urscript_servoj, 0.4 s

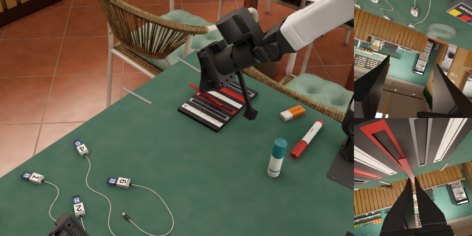R joints 5 -3 140 -7 94 11, 436 -269 39, 76 0 -65, 9 99 11, 7. L joints -11 -40 151 7 71 -1, 354 303 129, 89 -16 -43, 11 98 -14, 75. Camera 53 431 701, 40 -60 -69, -83 -55 0
servoj([0.0905, -0.0467, 2.4409, -0.1202, 1.6379, 0.1968]) # right
rq_move(230) # right
servoj([-0.2005, -0.7028, 2.6346, 0.1141, 1.2330, -0.0152]) # left
rq_move(0) # left

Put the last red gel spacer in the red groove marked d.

servoj([0.0905, -0.0728, 2.5101, -0.1556, 1.6449, 0.1942]) # right
rq_move(235) # right
